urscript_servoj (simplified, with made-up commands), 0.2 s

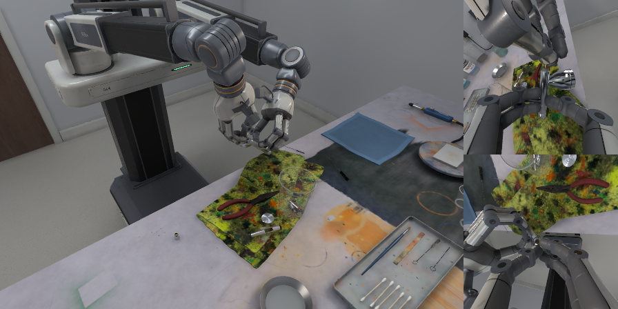R joints -8 98 270 19 -104 103, 691 -4 148, -16 29 -94, -5 -96 -29, 0, tips 0 -5 145, 12 6 147, -12 4 146. L joints 4 86 170 52 -72 -24, 719 35 101, 33 -73 -60, -90 -3 -44, 4, tips 0 14 130, 12 -7 131, -12 -7 131. Torso joints 596. Camera 1149 -351 543, -65 44 -62, 59 81 -3
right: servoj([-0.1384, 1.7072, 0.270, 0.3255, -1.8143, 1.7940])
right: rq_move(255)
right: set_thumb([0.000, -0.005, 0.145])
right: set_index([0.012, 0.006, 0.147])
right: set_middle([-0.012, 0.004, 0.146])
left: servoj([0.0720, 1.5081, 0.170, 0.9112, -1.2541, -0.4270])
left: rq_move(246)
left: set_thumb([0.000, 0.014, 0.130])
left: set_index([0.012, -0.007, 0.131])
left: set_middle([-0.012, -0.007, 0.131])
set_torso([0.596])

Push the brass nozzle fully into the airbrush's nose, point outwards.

right: servoj([-0.1392, 1.7074, 0.269, 0.3216, -1.8099, 1.7785])
right: rq_move(254)
right: set_thumb([0.000, -0.002, 0.143])
right: set_index([0.012, 0.001, 0.145])
right: set_middle([-0.012, 0.001, 0.146])
left: servoj([0.0728, 1.5086, 0.170, 0.9133, -1.2574, -0.4427])
left: rq_move(255)
left: set_thumb([0.000, -0.004, 0.118])
left: set_index([0.012, 0.011, 0.115])
left: set_middle([-0.012, 0.009, 0.121])
